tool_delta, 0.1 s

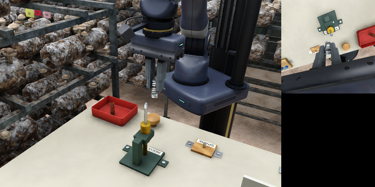R 36 270 532, -1 100 0, -83 0 56, 15. Camera 492, 0 49 87, 100 -1 0

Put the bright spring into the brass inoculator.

R513514499499500504485
